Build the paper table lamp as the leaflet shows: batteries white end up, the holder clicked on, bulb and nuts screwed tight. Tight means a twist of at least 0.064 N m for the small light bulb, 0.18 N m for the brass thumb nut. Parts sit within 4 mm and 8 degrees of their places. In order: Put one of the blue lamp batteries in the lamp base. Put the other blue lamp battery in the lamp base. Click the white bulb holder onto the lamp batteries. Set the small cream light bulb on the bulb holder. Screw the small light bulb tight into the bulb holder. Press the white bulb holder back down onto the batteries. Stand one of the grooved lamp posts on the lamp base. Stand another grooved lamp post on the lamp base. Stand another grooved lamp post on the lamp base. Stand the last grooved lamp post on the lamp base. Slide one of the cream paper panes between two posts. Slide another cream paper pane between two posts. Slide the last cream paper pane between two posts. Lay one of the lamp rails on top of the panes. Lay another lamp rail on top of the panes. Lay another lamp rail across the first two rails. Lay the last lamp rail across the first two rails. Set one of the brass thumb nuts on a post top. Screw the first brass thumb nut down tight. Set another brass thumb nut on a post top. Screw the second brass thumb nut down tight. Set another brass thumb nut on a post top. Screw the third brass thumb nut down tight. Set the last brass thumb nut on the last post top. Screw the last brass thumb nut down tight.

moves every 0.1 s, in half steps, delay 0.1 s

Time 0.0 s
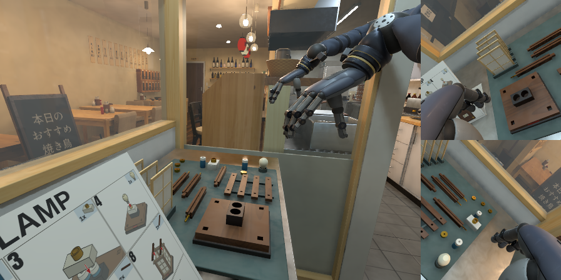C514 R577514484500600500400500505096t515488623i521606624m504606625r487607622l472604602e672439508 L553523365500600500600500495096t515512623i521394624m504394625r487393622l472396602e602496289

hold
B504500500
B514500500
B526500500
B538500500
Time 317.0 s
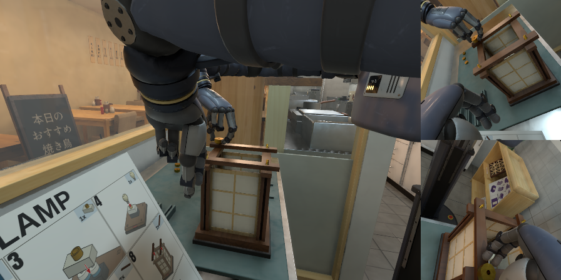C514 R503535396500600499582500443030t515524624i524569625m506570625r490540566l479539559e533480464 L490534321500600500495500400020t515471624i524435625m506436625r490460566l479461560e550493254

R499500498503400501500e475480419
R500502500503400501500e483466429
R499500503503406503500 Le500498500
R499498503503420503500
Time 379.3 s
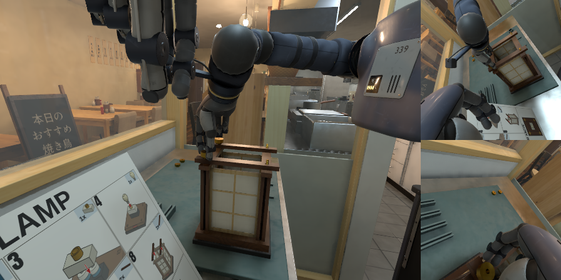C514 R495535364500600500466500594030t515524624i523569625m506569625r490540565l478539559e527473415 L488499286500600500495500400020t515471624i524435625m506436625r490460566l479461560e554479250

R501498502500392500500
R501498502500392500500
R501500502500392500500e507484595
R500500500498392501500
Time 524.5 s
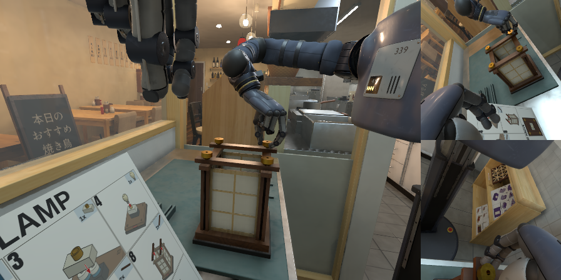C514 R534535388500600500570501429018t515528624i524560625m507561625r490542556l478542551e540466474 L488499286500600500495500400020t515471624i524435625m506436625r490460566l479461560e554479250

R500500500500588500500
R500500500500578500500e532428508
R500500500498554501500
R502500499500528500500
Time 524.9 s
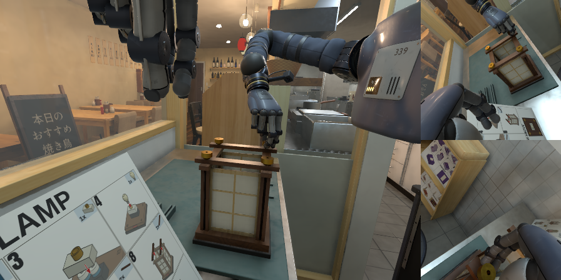C514 R534535388500600500509500400018t515528624i524560625m506561625r490542556l478542551e549454481 L488498287500600500495500400020t515471624i524435625m506436625r490460566l479461560e554479250

R501500502501516502500t502513497i499494498m500493497r499501500
R501500502501514502500t502511498i499495499m500494498
R500500500500514500500
R502500499500514500500i499495498e504460474
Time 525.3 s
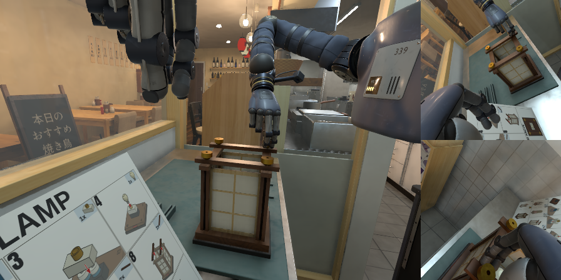C514 R534535388500600500492500400018t515528625i524561626m506561625r490543556l478542551e550446478 L488499286500600500495500400020t515471624i524435625m506436625r490460566l479461560e554479250

R502500499500512500500e506450464
R500500500500514500500
R500500500500514500500
R501500502502512499500e508448448
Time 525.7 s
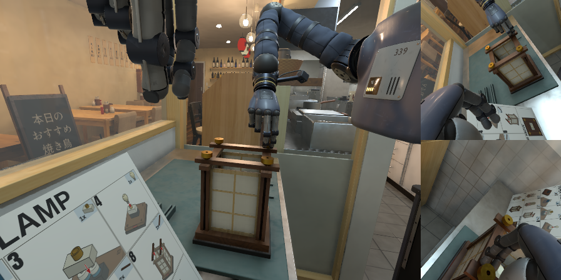C514 R534535387500600500481500402018t515528625i524560625m506561625r489543556l478542551e552436471 L488499286500600500495500400020t515471624i524435625m506436625r490460566l479461560e554479250

R502502504502514499500e505472472
R501500502500514500500e501496497
R501500502500516500500t502512497m500493497e497514519
R501500502500516500500t502514496i499494498
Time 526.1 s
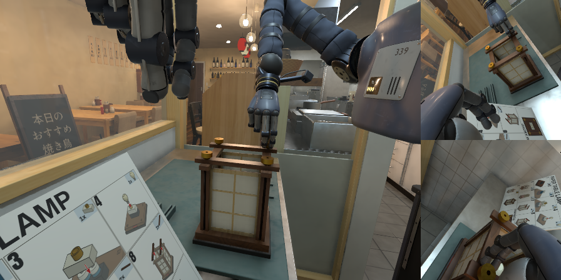C514 R534535388500600500472500404018t515528625i524561625m506561625r489543556l478542551e553429465 L488499286500600500495500400020t515471624i524435625m506436625r490460566l479461560e554479250

R503500501500528500500t502515496i499493498m499492496
R502502499500550500500e485588564
R499500503500566500500t502514496i499494498
R499500503500582500500t503515496i499493498m500492497
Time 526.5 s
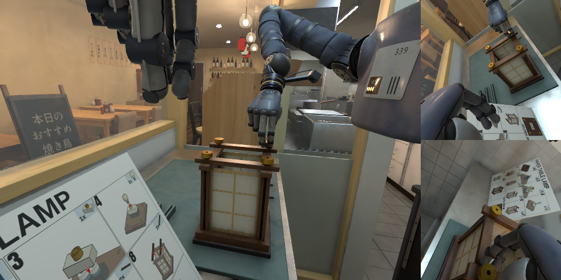C514 R534535387500600501450501413017t515528625i524560625m506561625r489543556l478542551e551441475 L488499286500600500495500400020t515471624i524435625m506436625r490460566l479461560e554479250

R497502499500594500500e448536457
R497500499500600500500t502514496
R500500500501600502500e441506397
R503500501503588501500
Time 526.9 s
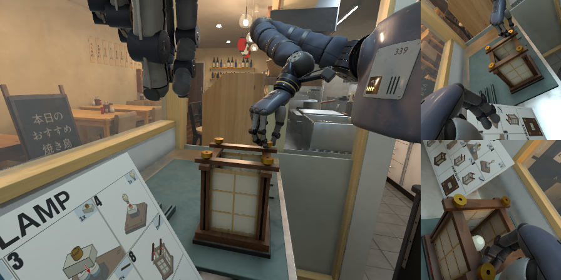C514 R534535388501600500407500464017t516529625i524561625m506561625r489543556l478542551e541451468 L488498287500600500495500400020t515471624i524435625m506436625r490460566l479461560e554479250

R502500499503568501500
R503500501502542499500
hold
R501500502t501511497i499495498m500493497
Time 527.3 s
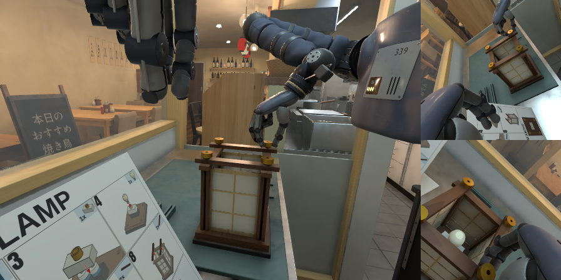C514 R534535388500600500401500514018t515529625i524561625m506561625r489543556l478542551e534452452 L488499286500600500495500400020t515471624i524435625m506436625r490460566l479461560e554479250

Rt501510497
hold
Rt501510498
hold
hold
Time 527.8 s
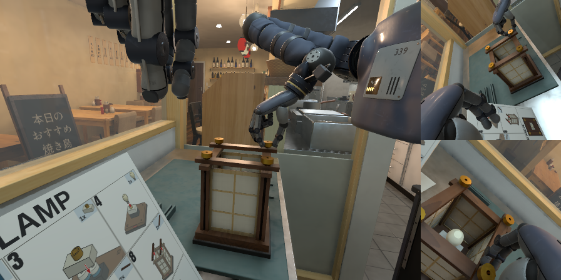C514 R534535388500600500401500515018t515528625i524560625m506561625r489543556l478542551e534452452 L488499286500600500495500400020t515471624i524435625m506436625r490460566l479461560e554479250

hold
Rt501507498i499497499m500496498
Rt500502500i500499500m500499500
Rt500499500i500501500m500501500
Rt500498500i500502500m500502500
Rt500497500i500504500m500503500
R499500498t500495500i500506500m500506500r500499501l500500501
Rt500498500i500506500r500498503l501498503
Rr501497504l501497504
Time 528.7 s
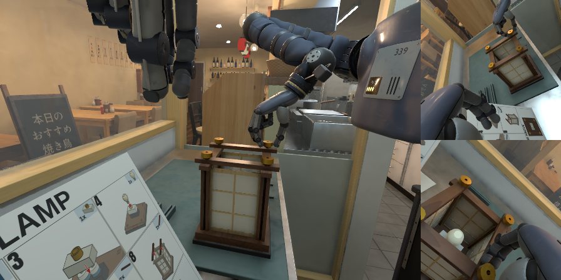C514 R534535388500600500401500515027t515524625i524565625m506565625r489543556l478542551e533452452 L488499286500600500495500400020t515471624i524435625m506436625r490460566l479461560e554479250

Rt500501499r500499506l500499504
Rl500500503
R501500502500496500500t500501500r500500502l500500503
R501500502500482500500r500500502
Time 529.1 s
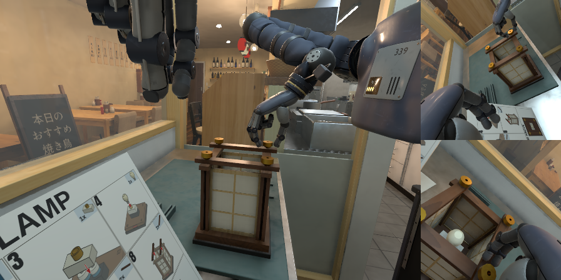C514 R534535388500600500401500515030t515524624i524569625m506569625r490541562l478540556e533452452 L488499286500600500495500400020t515471624i524435625m506436625r490460566l479461560e554479250

R500498500500462500500r500500502l501500502e516490537
R500500500500434500500r500500502
R500500500500414500500r500500502l501500501e544492594
R502498504498406501500
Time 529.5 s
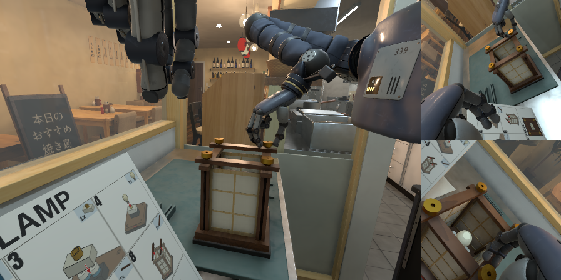C514 R534535387501600501401501486030t515524625i524569625m506569625r490541565l479540559e537451460 L488499286500600500495500400020t515471624i524435625m506436625r490460566l479461560e554479250

R501498502498416501500e553492579
R500498500498452501500
hold
hold
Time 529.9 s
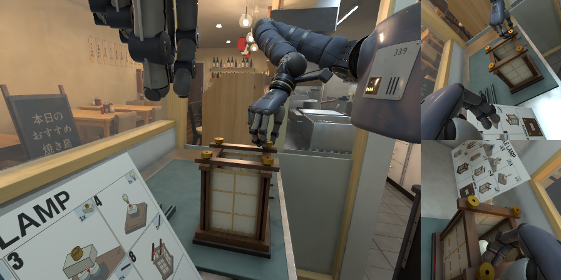C514 R534535388499600501424500435030t515524625i524569625m506569625r490540566l479539559e546449475 L488498287500600500495500400020t515471624i524435625m506436625r490460566l479461560e554479250

hold
hold
Re497532517
Re495560528
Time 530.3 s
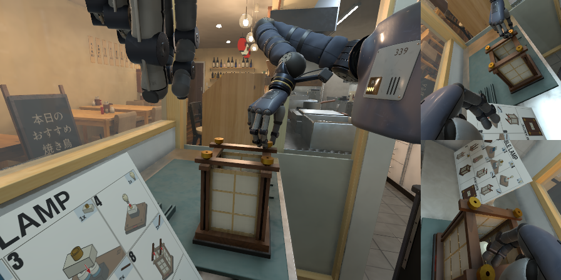C514 R534535387500600500424500435030t515524625i524569625m506569625r490540566l479539559e547449476 L488499286500600500495500400020t515471624i524435625m506436625r490460566l479461560e554479250

Re497566528
Re499564522
Re500564520
Re501564517
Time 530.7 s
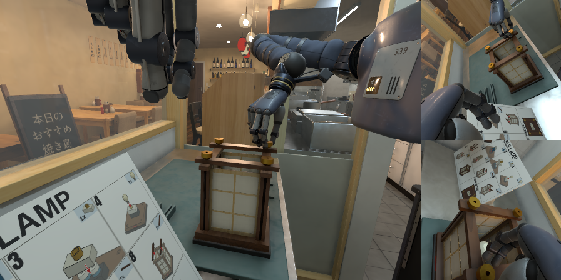C514 R534535387500600500424500435030t515524625i524569625m506569625r490540566l479539559e546463481 L488499286500600500495500400020t515471624i524435625m506436625r490460566l479461560e554479250

Re502562514
Re502544510
hold
hold
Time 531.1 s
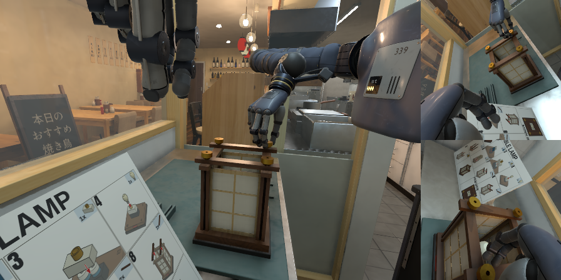C514 R534535388500600500424500435030t515524625i524569625m506569625r490540566l479539559e546475484 L488499286500600500495500400020t515471624i524435625m506436625r490460566l479461560e554479250

hold
hold
R500500500500496500500
R501500502500484500500
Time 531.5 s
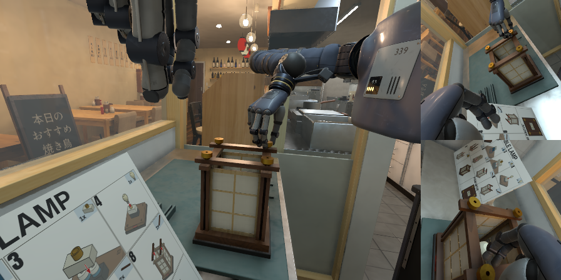C514 R534535387500600500424500435030t515524625i524569625m506569625r490540566l479539559e546476484 L488499286500600500495500400020t515471624i524435625m506436625r490460566l479461560e554479250

R501500502500468500500
R503500501500450500500e522474519
R501500502500436500500
R500500500499432498500
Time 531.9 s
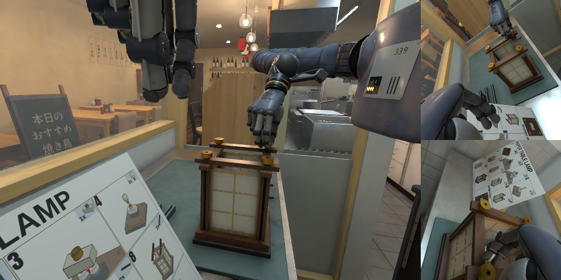C514 R534535388500600501442500419030t515524625i524569625m506569625r490540566l479539559e550473487 L488499286500600500495500400020t515471624i524435625m506436625r490460566l479461560e554479250

R497500499499432498500
R497498499500432500500
R498498501498430501500e488528492
R500500500498422501500e479560483
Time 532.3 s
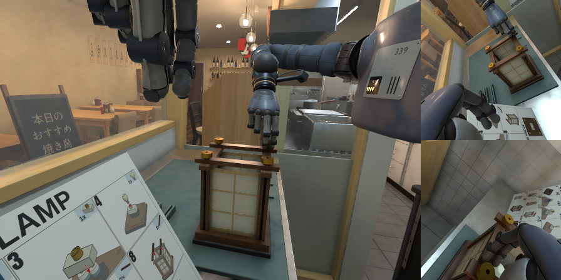C514 R534535388500600501490501400030t515524625i524569625m506569625r490540566l479539559e550470487 L488499286500600500495500400020t515471624i524435625m506436625r490460566l479461560e554479250

R503502501500412500500 Le501502502
R503500501500404500500
R499498498500398500500
R501502497502394499500
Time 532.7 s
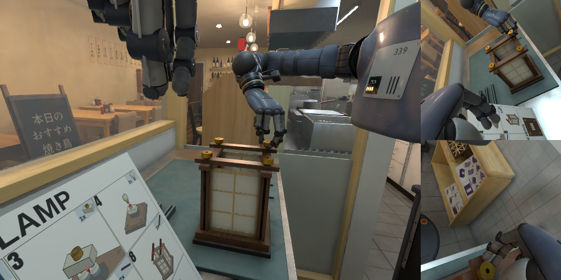C514 R534534388499600500552500415030t515524625i524569625m506569625r490540566l479539559e544479481 L488498287500600500495500400020t515471624i524435625m506436625r490460566l479461560e554479250

R502500499500394500500
R500500500500394500500e455498413
R501500502503394501500e458476411
R501500502503392503500
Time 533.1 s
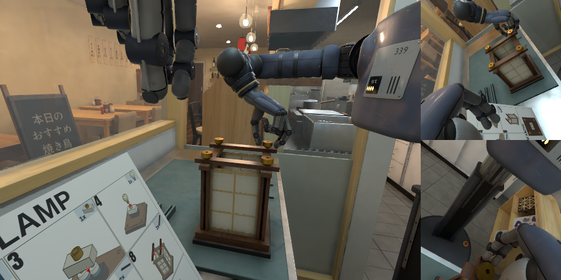C514 R534535387501600498598499479030t515524625i524569625m506569625r490540566l479539559e533482463 L488499286500600500495500400020t515471624i524435625m506436625r490460566l479461560e554479250

R500500500502392504500e475460415
R500500500501394502500e483438422 Le502496499
R499498503503394501500e491434430
R501500502503406501500e495454445
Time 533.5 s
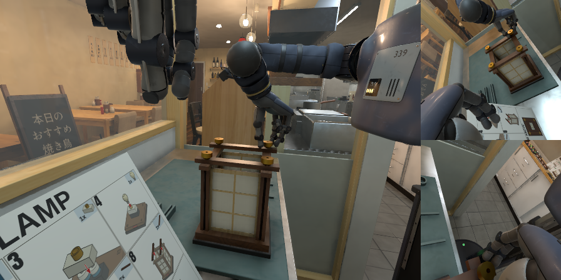C514 R534535387500600499582500557030t515524625i524569625m506569625r490540566l479539559e527473446 L488499286500600500495500400020t515471624i524435625m506436625r490460566l479461560e554479250

R501500502501424502500e499474463
R498500501500450500500e502476479
R500500500500480500500
hold
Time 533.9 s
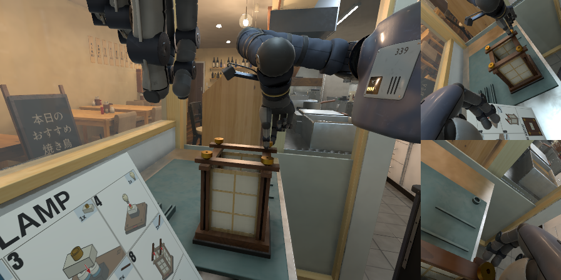C514 R534535388501600500538500593030t515524625i524569625m506569625r490540566l479539559e527466437 L488499286500600500495500400020t515471624i524435625m506436625r490460566l479461560e554479250

R501500502500500500500
hold
Rt500502500
R500500500t500506500i500495500m500495500
hold
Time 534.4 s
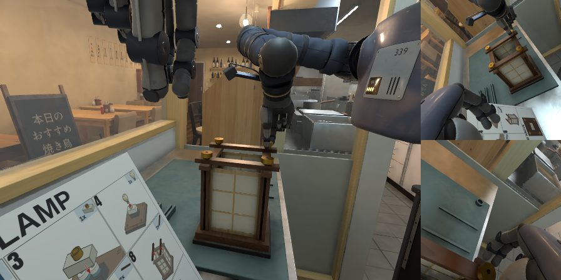C514 R534535388500600500536500593030t515525625i524569625m506569625r490540566l479539559e527465437 L488499286500600500495500400020t515471624i524435625m506436625r490460566l479461560e554479250

Rt500505500i499495500m500495500
Rt500500499i499495500m500495500
Ri500497500m501500500
Rt500507498i500498499m500498499
